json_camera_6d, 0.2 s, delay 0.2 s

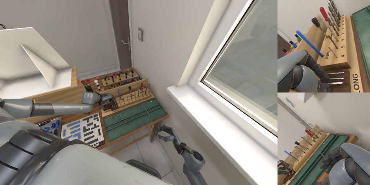R 126 251 592, -95 -8 30, 29 -60 75, 30, tips 17 23 123, 26 70 125, 6 70 124, -15 70 121. L -225 92 765, 7 64 76, -55 66 -51, 0, tips 16 -36 124, 24 -51 125, 6 -43 69, -13 -42 61. Base. Head 20 48. Camera 666, 0 -67 -74
{"right": {"position": [0.126, 0.251, 0.592], "rotation": [-0.124, -0.800, -0.587, 0.286, -0.595, 0.751], "gripper": 0.030, "thumb": [0.017, 0.023, 0.123], "index": [0.026, 0.070, 0.125], "middle": [0.006, 0.070, 0.124], "ring": [-0.015, 0.070, 0.121]}, "left": {"position": [-0.225, 0.092, 0.765], "rotation": [0.834, 0.383, -0.397, -0.548, 0.663, -0.510], "gripper": 0.000, "thumb": [0.016, -0.036, 0.124], "index": [0.024, -0.051, 0.125], "middle": [0.006, -0.043, 0.069], "ring": [-0.013, -0.042, 0.061]}, "base": [0.000, 0.000, 0.000], "head": [0.352, 0.838]}

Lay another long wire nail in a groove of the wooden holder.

{"right": {"position": [0.126, 0.251, 0.592], "rotation": [-0.124, -0.800, -0.587, 0.286, -0.595, 0.751], "gripper": 0.031, "thumb": [0.017, 0.023, 0.124], "index": [0.026, 0.070, 0.125], "middle": [0.006, 0.070, 0.125], "ring": [-0.015, 0.070, 0.121]}, "left": {"position": [-0.224, 0.092, 0.765], "rotation": [0.834, 0.383, -0.397, -0.548, 0.663, -0.510], "gripper": 0.004, "thumb": [0.017, -0.031, 0.123], "index": [0.025, -0.061, 0.124], "middle": [0.006, -0.043, 0.072], "ring": [-0.013, -0.041, 0.064]}, "base": [0.000, 0.000, 0.000], "head": [0.352, 0.838]}
